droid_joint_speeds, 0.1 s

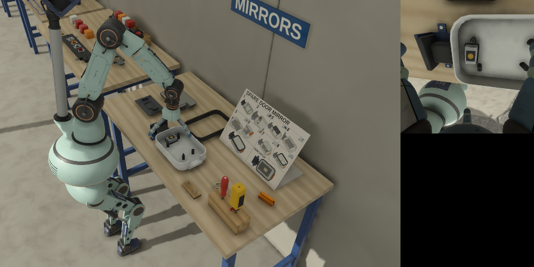R joints 41 11 123 15 48 70, 271 -210 109, -4 16 -99, -53 -84 -11, 142, tips 0 -108 128, 95 55 129, -96 55 129. Torso joints 258. Base. Camera -457 -1350 1241, 48 59 -65, 79 -61 2

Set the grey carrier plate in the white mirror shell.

[-0.02, -0.05, 0.00, -0.01, 0.05, 0.04, 0.00, 0.000, 0.058, 0.056, -0.067, -0.037, 0.047, 0.057, -0.035, 0.034, 0.000, 0.000, 0.000, 0.00]
